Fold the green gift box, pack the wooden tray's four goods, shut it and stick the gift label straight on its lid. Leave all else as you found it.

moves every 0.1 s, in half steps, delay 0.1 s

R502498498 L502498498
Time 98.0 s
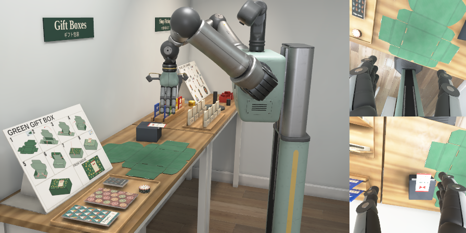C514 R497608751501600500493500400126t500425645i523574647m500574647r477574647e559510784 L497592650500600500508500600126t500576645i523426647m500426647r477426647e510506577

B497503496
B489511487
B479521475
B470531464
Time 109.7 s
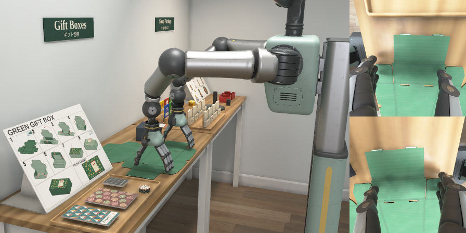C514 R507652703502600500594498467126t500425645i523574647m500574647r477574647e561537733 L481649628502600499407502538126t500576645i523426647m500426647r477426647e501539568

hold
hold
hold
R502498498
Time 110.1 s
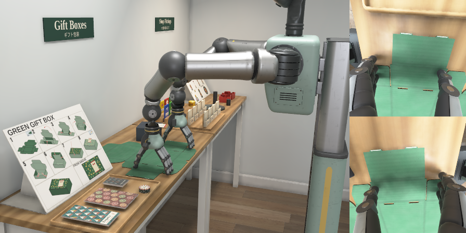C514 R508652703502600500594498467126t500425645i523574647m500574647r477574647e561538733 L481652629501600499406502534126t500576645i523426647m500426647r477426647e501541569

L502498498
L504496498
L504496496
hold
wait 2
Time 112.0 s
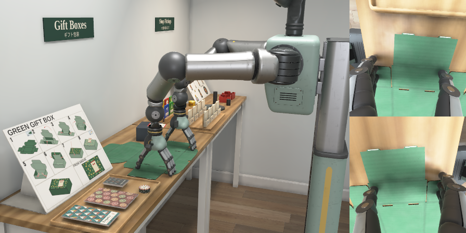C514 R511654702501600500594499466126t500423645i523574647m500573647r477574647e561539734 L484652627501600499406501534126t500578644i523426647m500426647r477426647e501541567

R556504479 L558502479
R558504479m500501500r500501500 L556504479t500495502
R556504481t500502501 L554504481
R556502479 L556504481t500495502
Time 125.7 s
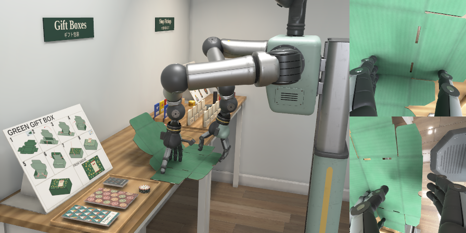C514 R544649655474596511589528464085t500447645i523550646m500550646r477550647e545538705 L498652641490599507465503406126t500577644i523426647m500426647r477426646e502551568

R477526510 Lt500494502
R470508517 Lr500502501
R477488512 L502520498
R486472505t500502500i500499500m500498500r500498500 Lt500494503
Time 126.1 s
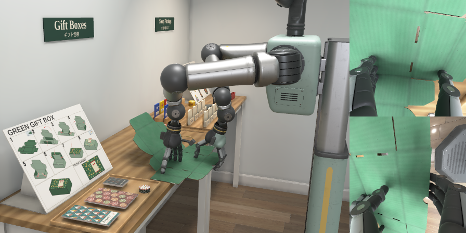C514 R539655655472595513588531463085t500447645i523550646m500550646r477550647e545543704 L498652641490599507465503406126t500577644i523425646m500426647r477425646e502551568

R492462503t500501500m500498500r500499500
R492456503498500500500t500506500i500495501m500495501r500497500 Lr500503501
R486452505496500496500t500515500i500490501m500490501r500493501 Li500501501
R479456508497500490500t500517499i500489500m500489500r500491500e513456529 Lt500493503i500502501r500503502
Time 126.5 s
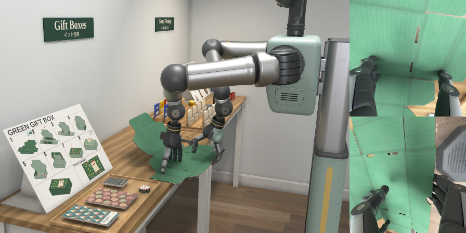C514 R537649656472595512588531463085t500449645i523552646m500552646r477550647e546538706 L498652641490599506465503406126t500577645i523425646m500426647r477425646e502551569

R471462511495500488500t500520498i500487500m500487500r500489500
R465468513495500488500
R458478516495502488500t500510499i500492500r500492500
R456490518495502490500t500504500i500495500r500495500
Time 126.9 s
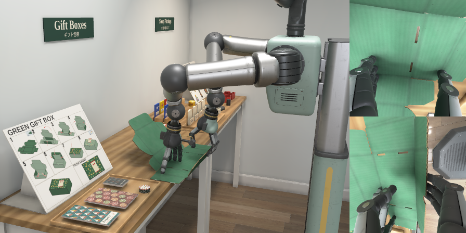C514 R532641658479597509590523463056t500468644i523542647m500542647r477542647e549531713 L498652641490599506466503406126t500576645i523425646m500426647r477426647e502551569

R458500516495500490500t500503499i500496499r500495499 Li500503501r500501500
R465506515495500491500t500500499 Lt500493503
R473510512t500501500
R481508508t500503500i500496500m500495500r500495500 Li500504502r500501500
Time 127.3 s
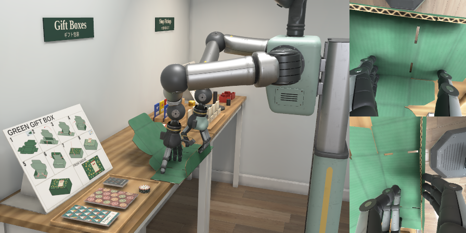C514 R524641662487599506591514462050t500473643i523540647m500540647r477540647e551531717 L498652641490599506466502406126t500576645i523425646m500426647r477426647e502551569

R498496500t500513497i500482498m500482498r500481498 Lt500492503
R515484493t500510497i500485498m500484498r500484498
R527474488503500506500t500491502i500496500m500495500r500495500 Li500505502
R533470491t500488503i500501501m500500501r500502501
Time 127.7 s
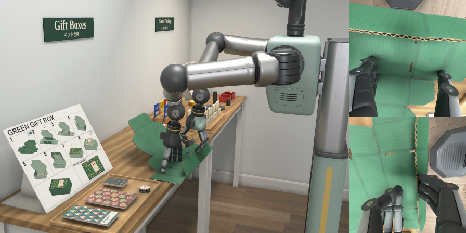C514 R524641662487599505591514461031t500480642i523529646m500529646r477528646e551531718 L498652641490599506466502406126t500576645i523424646m500426647r477427647e502551569

R537464507498500498500t500485503i500507501m500506500r500507501 L504520496502502500500
R542456528495500488500t500495501i500501501m500499500r500501500e530466545 Li500506502r500500499
R554456543497496488500t500495501i500503501m500503500r500503500e539462554
R570460546499490494500t500493500i500505500m500505500r500505500e545468556 Lt500492502
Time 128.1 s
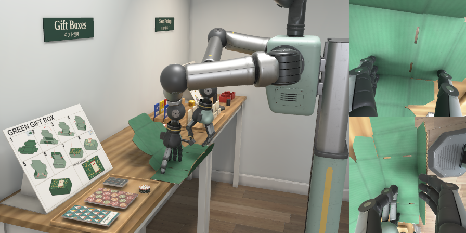C514 R532633663488599505591513461046t500468645i523532646m500532647r477532646e554525722 L498652641489599506466502406126t500576645i523424646m500426647r477427647e502551569

R582482546500488498500t500490500i500508500m500509500r500509500e544482552 Li500507502r500499500
R586504544502488498500m500508500r500508500e538502550 Li500507503
R585526540502490498500i500505500e530522543 Lt500491503
R581542535500490498500e527534539 Lt500491504
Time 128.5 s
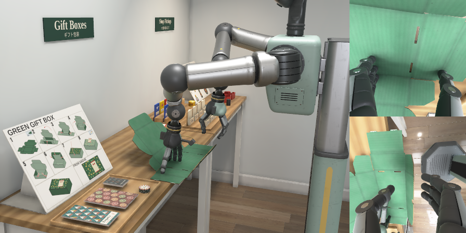C514 R549629673490599504594510469060t500460645i523539647m500539647r477538646e564521734 L498652641490599506466502406126t500577644i523424645m500426647r477426646e502551569

R574556531500490498500 Li500508503
R562568526502490498500
R547584518502488498500 Lt500490504i500508503
R525584510500490498500e522592520 Li500509503
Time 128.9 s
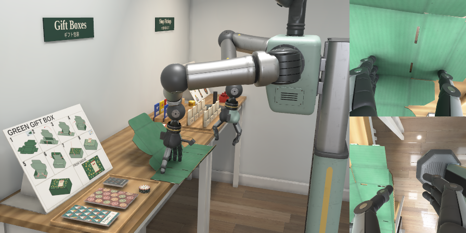C514 R565641680491600503597509476065t500458645i523541647m500541647r477541646e568532741 L498652641490599506466503406126t500577644i523425646m500426647r477426646e502551569

R512554505500494498500e522570518
R504518500
R500500498 Lt500489504i500509504
hold
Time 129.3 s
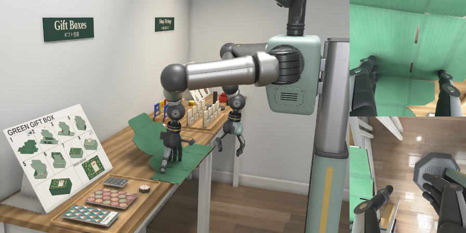C514 R569653682492600503598508481065t500458645i523541647m500541647r477541646e571545744 L498652641490599506466503406126t500577644i523425646m500426647r477426646e502551568

Lt500489505i500510504
hold
R490506505502498504500 Lt500489505
R471516511505496514500
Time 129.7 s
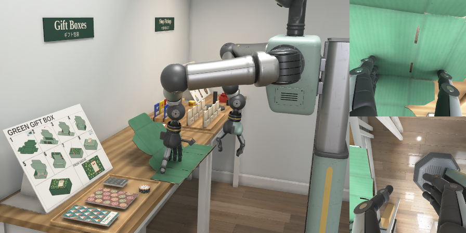C514 R568652682492600503598508481065t500458645i523541647m500541647r477541646e571545744 L498652641490599506466503406126t500576645i523425646m500426647r477426646e502551569

R454514516508496519500 Li500510504
R449502513508498519500 Lt500489504i500511504
R447492507505502514500i500499500m500499500r500499500
R445488505501510510500
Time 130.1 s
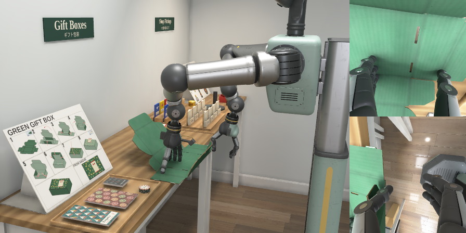C514 R560655685480598508597521484065t500458645i523541647m500541647r477541646e571547744 L498652641490599506466503406126t500576645i523425646m500426647r477426646e502551569

R446484497498516502500t500501500i500500499m500499500 Lt500489503
R447478485493518491500t500505500i500498500m500498500r500498500
R450472471489518485500t500511499i500495500m500495500r500495500e478470480 Lt500488503i500512504
R457468460488518479500t500520497i500490499m500490499r500490499e470470473
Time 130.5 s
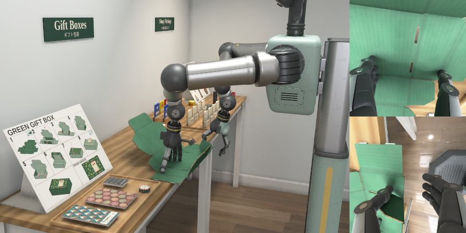C514 R548651684479598508594522474063t500459645i523540646m500540647r477540646e569544742 L498652641490599506466503406126t500576645i523425646m500426647r477426646e502551569

R466472453488514475500t500519497i500489499m500489499r500489499 Lt500488504
R472480451490508477500t500521494i500486498m500486498r500486498
R476492454492502481500t500515496i500488498m500488498r500488498
R480504458493500483500t500509498i500491499m500490499r500489499 Lt500488505i500513504
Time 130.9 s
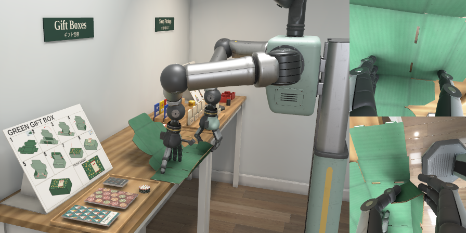C514 R541646675496600501593504463033t500478642i523529646m500530646r477530646e563539736 L498652641490599506466503406126t500576644i523425646m500426647r477426646e502551568

R483510464495500488500t500510497i500492499m500489498r500489498
R487514469497500494500t500507498m500493499r500493499
R494516477t500507498i500493499m500495499r500495499 Lt500487505i500513504
R497514484t500510497i500489497m500491498r500491498
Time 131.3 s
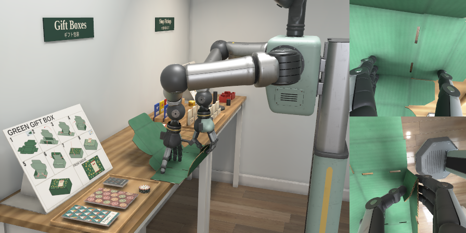C514 R538648667506600498593494463012t500490639i523520645m500519645r477519644e557542729 L498652641490599507466503406126t500576645i523425646m500426647r477426646e502551569

R499510490500500500500t500504501i500492499m500494500r500494500
Rt500501502m500495500r500494500
R502500496501498506500t500500501i500497500m500498500r500498500 Li500514504
R512494499507494517500t500500499i500500499m500501499r500501499
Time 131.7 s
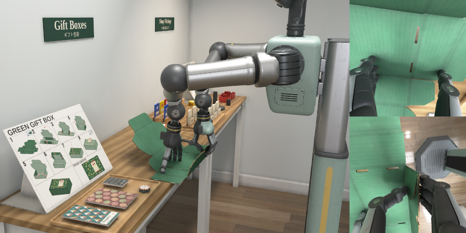C514 R537649665506600498593493463005t500494639i523516645m500516645r477516645e556543727 L498652641490599506466503406126t500576645i523425646m500426647r477426646e502551569

R516484505507492517500t500502498i500499499m500499499r500500499 Li500514505
R513474515503496508500t500502498i500499499m500500499r500500499
R510470525m500499499
R513474533t500501499e522470528 Li500515505
